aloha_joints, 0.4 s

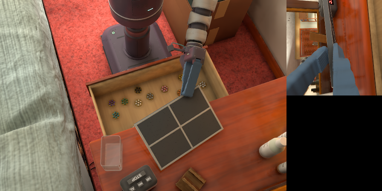R joints -10 17 -30 31 -97 14 87, 680 -25 285, 82 -49 -29, -38 -9 -92, 11. Torso joints 149. Camera 1045 -329 1364, -36 13 -92, 33 94 0
[-0.176, 0.305, -0.516, 0.534, -1.685, 0.243, 1.524, 0.09, 0.149]

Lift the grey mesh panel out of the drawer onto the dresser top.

[-0.127, 0.345, -0.507, 0.517, -1.723, 0.278, 1.552, 0.44, 0.147]
